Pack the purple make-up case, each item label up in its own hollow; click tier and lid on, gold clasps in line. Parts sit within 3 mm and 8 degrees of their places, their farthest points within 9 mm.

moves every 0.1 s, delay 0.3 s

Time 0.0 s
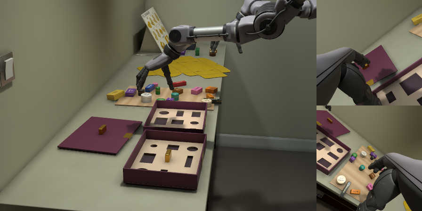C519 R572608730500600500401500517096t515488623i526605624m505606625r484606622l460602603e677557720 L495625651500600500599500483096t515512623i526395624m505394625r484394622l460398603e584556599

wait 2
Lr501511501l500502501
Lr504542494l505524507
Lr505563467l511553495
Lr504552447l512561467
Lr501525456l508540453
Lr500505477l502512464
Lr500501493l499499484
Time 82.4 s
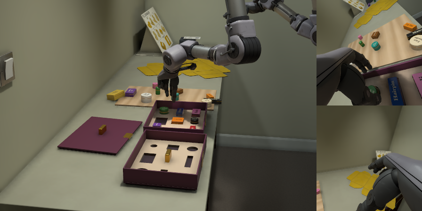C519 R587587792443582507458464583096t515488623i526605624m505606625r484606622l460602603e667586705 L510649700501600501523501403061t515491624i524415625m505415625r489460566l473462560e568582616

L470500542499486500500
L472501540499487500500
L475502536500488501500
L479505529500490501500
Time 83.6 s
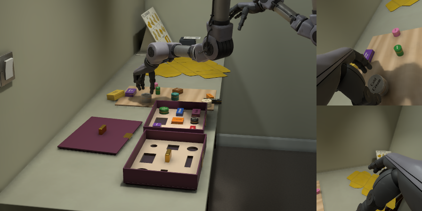C519 R587587792443582507457464583096t515488623i526605624m505606625r484606622l460602603e667586705 L484654736500600500561500420061t515491624i524415625m505415625r489460566l473462560e552588659

L500511500
L500514500
L500514499t500497500i500502500m500502500
L500510500500499501500t500493500i500505500m500505500
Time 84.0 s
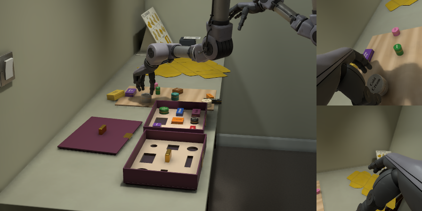C519 R587587792443582507457464583096t515488623i526605624m505606625r484606622l460602603e667586705 L484656736500600500561500420061t515491624i524415625m505415625r489460566l473462560e552588659

L500506500t500490500i499509500m500509500
L500503500500500500500t500495500i499510500m500510500
L499501500t500496500i500505500m500505500
Lt500501500i500501500m500501500
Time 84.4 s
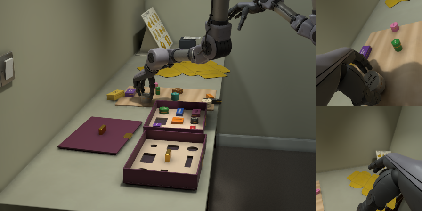C519 R587587792443582507457464583096t515488623i526605624m505606625r484606622l460602603e667586705 L484660736500600500561500421054t515487624i524418625m505418626r489460566l473462560e551588660

Lt500495500i500501500m500501500l500500499
Lt501490499i500503500m500504499r500500497l500500497
Lt501487498i500506499m500505498
L500499500m500506498r500500497
L500493500t501487498i499508499m500508498r500500497l500500498
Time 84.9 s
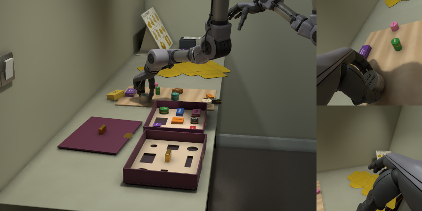C519 R587587792443582507457464583096t515488623i526605624m505606625r484606622l460602603e667586705 L484661736500600500561500421045t515484624i523424625m505424626r489460566l473462560e551588661

L500485500l500500498
L500475500r500500497l500500498
L501469498500499500500r500499497l500500498
L505469485500494500500
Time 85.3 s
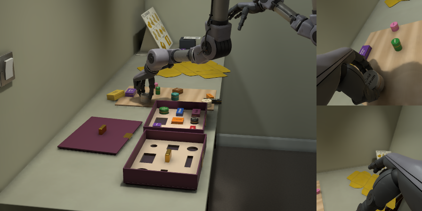C519 R587587792443582507457464583096t515488623i526605624m505606625r484606622l460602603e667586705 L484660736500600500561500421042t515482624i523424625m505425625r489460562l473462557e551588660

L510474471500488500500m500506499r500499497l500499498
L514486460500484499500
L515495457500483499500
L514499455499482500500m500507498r500499499l500499498
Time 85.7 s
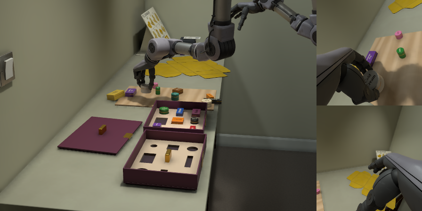C519 R587587792443582507457464583096t515488623i526605624m505606625r484606622l460602603e667586705 L484648734499600500564501423042t515482624i523425626m505425625r488459558l473462554e555589657

L515500455499481500500
L515500456500482500500
L515500455500482500500
L514500455499482500500
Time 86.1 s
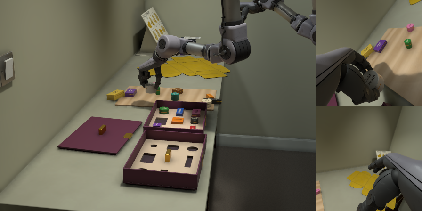C519 R587587792443582506457464583096t515488623i526605624m505606625r484606622l460602603e667586705 L491644715500600500581500441042t515482624i523425626m505425626r488459556l473461552e567588644

L514500456499482500500
L514501456500482500500
L515501455500482500500
L515500455499482500500
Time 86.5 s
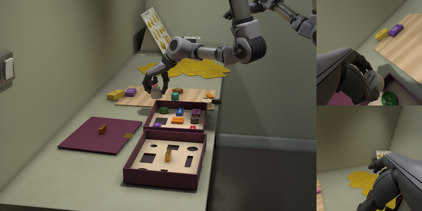C519 R587587792443582506457464583096t515488623i526605624m505606625r484606622l460602603e667586705 L497643696500600500594500465042t515482624i523425626m505425625r488458556l472461551e577584631

L515500455499481500500
L514500456500481500500
L514501455500482500500
L514502455500482500500
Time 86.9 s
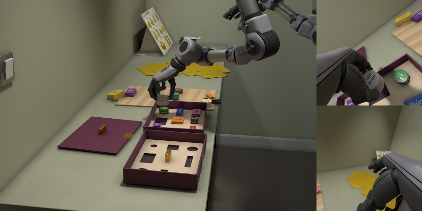C519 R587587792443582506457464583096t515488623i526605624m505606625r484606622l460602603e667586705 L503644676500600500600500492042t515482624i523425626m505425625r488458556l472461551e585578619

L514505456499482500500
L512512463499485500500
L510519471500488499500
L505523484
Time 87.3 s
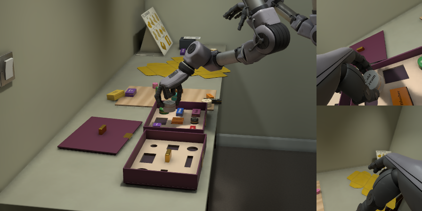C519 R587587792443582506457464583096t515488623i526605624m505606625r484606622l460602603e667586705 L509644657500600500598500519042t515482624i523425626m505425625r488458556l472461551e589570607

L501524495500498500500
L500520501
L501514501
L500508500
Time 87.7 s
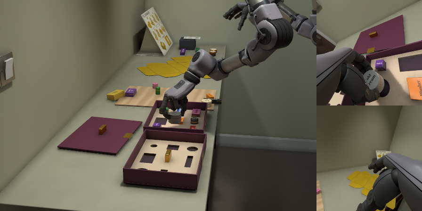C519 R587587792443582507457464583096t515488623i526605624m505606625r484606622l460602603e667586705 L513651645501600500593499536042t515482624i523425626m505425625r488458556l472461551e588567601

L499504500
L500502500
hold
hold
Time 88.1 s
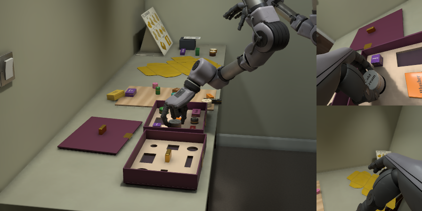C519 R587587792443582507457464583096t515488623i526605624m505606625r484606622l460602603e667586705 L513658645500600500593500536042t515482624i523425626m505425625r488458556l472461551e586569603

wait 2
L500501500
L500502500
L500504500
L500505500
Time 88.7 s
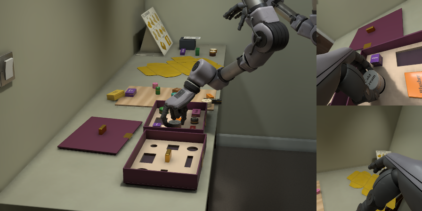C519 R587587792443582507457464583096t515488623i526605624m505606625r484606622l460602603e667586705 L513659645500600500593500536042t515482624i523425626m505425625r488458556l472461551e586569603

L500505500
L500504500
L500503500
hold
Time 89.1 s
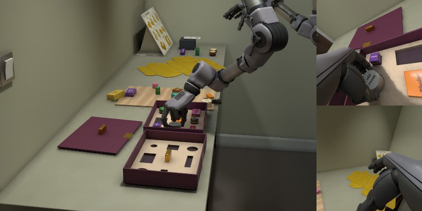C519 R587587792443582507457464583096t515488623i526605624m505606625r484606622l460602603e667586705 L513660645500600500593500536042t515482624i523425626m505425625r488458556l472461551e585570604

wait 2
L500500500t500493499i500504499m500503499
Lt501500500i500501500m500501500
Lt500501500i500499500m500499500
L499499500i500499500
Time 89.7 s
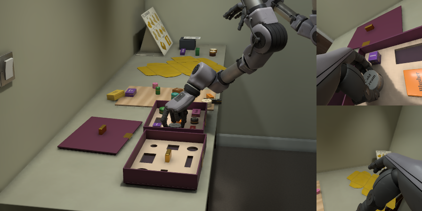C519 R587587792443582507457464583096t515488623i526605624m505606625r484606622l460602603e667586705 L513661645500600500593500536042t515482624i523425626m505425625r488458556l472461551e585570604

Lt499500500i500499500m500499500
Lt500501500i500498500m500498500
Lt500505500i500495500m500495500
Lt500506500i501494500m500493500r500501505l500501504
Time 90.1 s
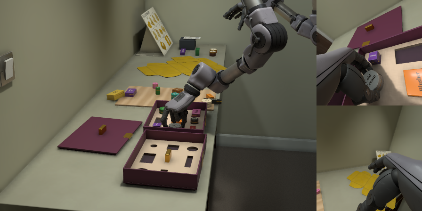C519 R587587792443582507457464583096t515488623i526605624m505606625r484606622l460602603e667586705 L513661645500600500593500536045t515484624i523423626m505424626r488458556l472461551e585570604

Lm500495500l501502505
L500499500t500502500r500500506l500501507
L501493500r500501505l500501505
L500485500t500501500i500499500m500498500r500501505
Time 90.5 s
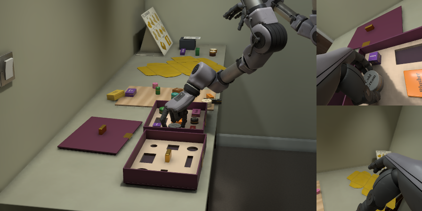C519 R587587792443582507457464583096t515488623i526605624m505606625r484606622l460602603e667586705 L513661645500600500593500536053t515488624i524419626m505419626r488458557l472461552e585570604

L500476501500499501500t500505500i500495500m500495500
L497472505500498501500t500508500i501492500m500492500
L488474518500495500500t500510500i501490500m500490500
L478481531499492499500t500511500i501489500m500489500
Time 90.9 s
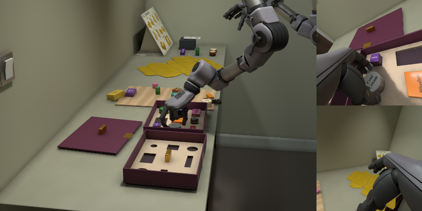C519 R587587792443582507457464583096t515488623i526605624m505606625r484606622l460602603e667586705 L513658645500600500593499536058t515490624i524417626m505417626r489460564l473463559e586569603

L472490541499490499500t500508500
L470497543498489498500
L470499542498489497500
L470499543498488497500
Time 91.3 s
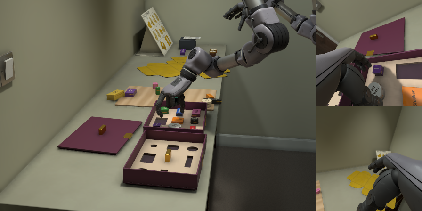C519 R587587792443582507457464583096t515488623i526605624m505606625r484606622l460602603e667586705 L508648651500600500590500543079t515500625i525406626m505406626r489460566l473463559e586572608

L470500544498488497500
L470500544498489497500
L470500542498489497500
L470500542499489497500
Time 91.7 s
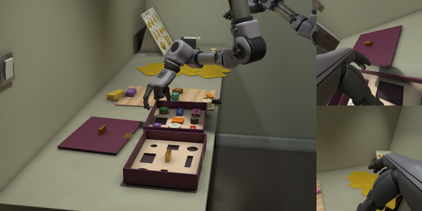C519 R587587792443582507458464583096t515488623i526605624m505606625r484606622l460602603e667586705 L496647670504600498582498557088t515505625i525402626m505402626r489460566l473463559e572585628

L472499540499489498500
L474499537499490498500
L476500533500491499500
L480500527500493499500
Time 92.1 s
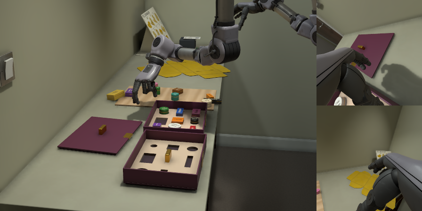C519 R587587792443582507458464583096t515488623i526605624m505606625r484606622l460602603e667586705 L483647689509600497571496571088t515505625i525402626m505402626r489460566l473463559e555589651

L485500522500494499500
L490499516500496500500
L495500508
hold
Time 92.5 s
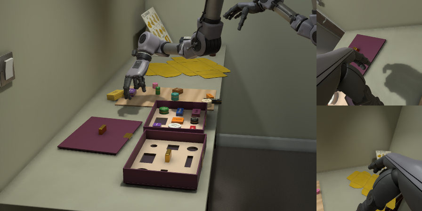C519 R587587792443582507458464583096t515488623i526605624m505606625r484606622l460602603e667586705 L473647703512599497560495580088t515505625i525402626m505402626r489460566l473463559e541586668

L500500500
hold
hold
hold
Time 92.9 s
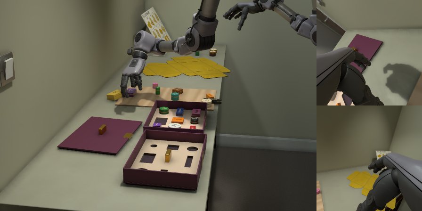C519 R587587792443582507457464583096t515488623i526605624m505606625r484606622l460602603e667586705 L470647707512599497557495582088t515505625i525402626m505402626r489460566l473463559e537584673

B504499500
B515497500
B529496500
B543494500
B553492499
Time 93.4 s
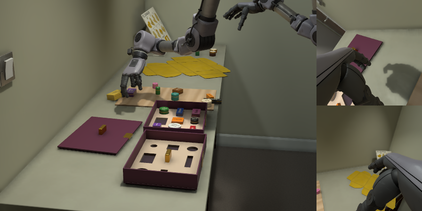C519 R587587792443582506457464583096t515488623i526605624m505606625r484606622l460602603e667586706 L470647707512599497558495582088t515505625i525402626m505402626r489460566l473463559e537584673

B558491499
B559491500
B557492500
B549493500
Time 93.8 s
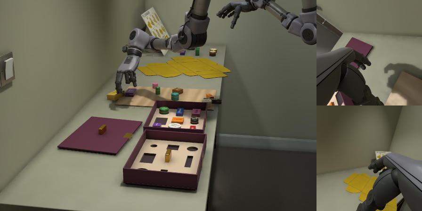C519 R579587807443582507458464583096t515488623i526605624m505606625r484606622l460602603e659586720 L462647723512599497558495582088t515505625i525402626m505402626r489460566l473463559e529584688

B540494500
L501501498 B527496500
B512499499
hold
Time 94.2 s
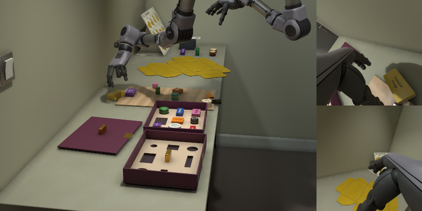C519 R568587830443582507458464583096t515488623i526605624m505606625r484606622l460602603e648586742 L451646745512599497558495582088t515505625i525402626m505402626r489460566l473463559e518584710

hold
hold
hold
hold
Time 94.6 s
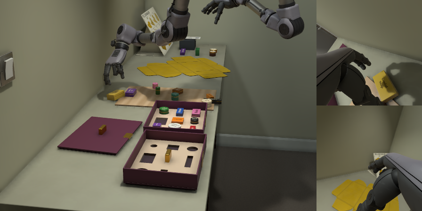C519 R565587836443582507458464583096t515488623i526605624m505606625r484606622l460602603e645586749 L448647752512599497558495581088t515505625i525402626m505402626r489460566l473463559e514584717

L500506500
L499512500
L498517501501500499500
L498518501
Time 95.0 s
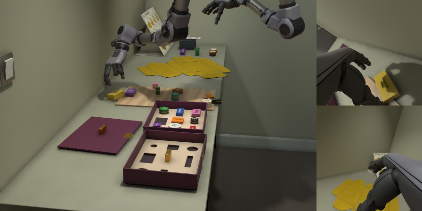C519 R565587835443582507458464583096t515488623i526605624m505606625r484606622l460602603e645586748 L448647751512599497558495581088t515505625i525402626m505402626r489460566l473463559e515584717

L498515500
L499510500
L499505500
hold
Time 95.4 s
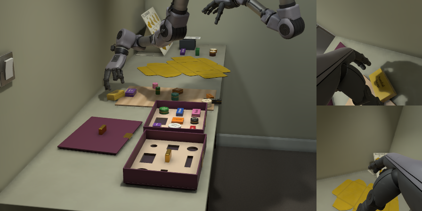C519 R565587836443582507458464583096t515488623i526605624m505606625r484606622l460602603e645586749 L447653752513599498558494581088t515505625i525402626m505402626r489460566l473463559e513583718

hold
L500505500501500499500
L501511500
L500514500
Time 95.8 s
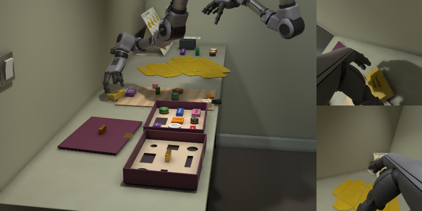C519 R565587836443582507458464583096t515488623i526605624m505606625r484606622l460602603e645586749 L447656752513599498558494581088t515505625i525402626m505402626r489460566l473463559e512582719

L500513500t500499500i500501500m500501500
L500510500t500495500i500504500m500505500
L500506500t500492500i499508500m500508500
L500503500t500490500i499510500m500510500
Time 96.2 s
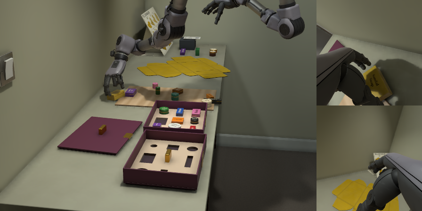C519 R565587836443582507458464583096t515488623i526605624m505606625r484606622l460602603e645586749 L447660752514599499558493581088t515505625i525402626m505402626r489460566l473463559e511582720

Lt500498500i500501500m500501500
Lt500493500i500502500m500503499r500500498l500499499
Lt501488500i500504500m500504499r500500497l500500497
Lt501487500m500506499
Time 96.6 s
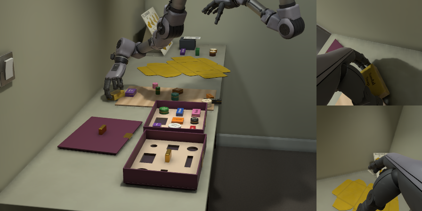C519 R565587836443582507458464583096t515488623i526605624m505606625r484606622l460602603e645586749 L447663752514599499558493581074t515498625i525409626m505409626r489460566l473463559e510581721

Lt501487500i499507500m500508500r500500497l500500498
L500499500i499508500m500509500r500500497l500500498
L500493500l500500498
L500485500t500487500r500500497l500500498
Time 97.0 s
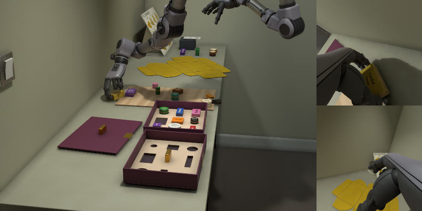C519 R565587836443582507458464583096t515488623i526605624m505606625r484606622l460602603e645586749 L447663752514599499558493581072t515496624i525409625m505409625r489460563l473463556e510581721

L500475500
L501469498t500486500m500507499r500499497l500499498
L509470485500498500500
L519476471500495500500
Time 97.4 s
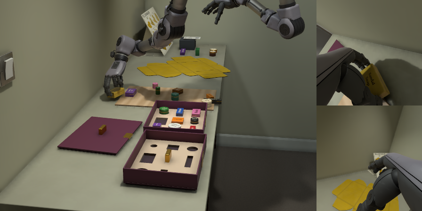C519 R565587836443582507458464583096t515488623i526605624m505606625r484606622l460602603e645586749 L447659752514599499558493581071t515496624i524410625m505410625r489460560l473462554e511582720

L527486460499494500500t501486500r500499498l500499498
L529495457499493501500
L529499456500492502500
L529501455500492502500
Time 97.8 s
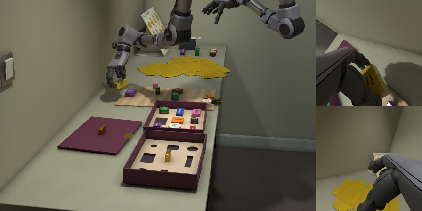C519 R565587836443582507458464583096t515488623i526605624m505606625r484606622l460602603e645586749 L453647743513599500554493584071t514496624i524410625m505410625r488459557l473462552e517586711

L529501455499493502500
L529500456499493502500
L530500457500493503500
L530500456500492503500
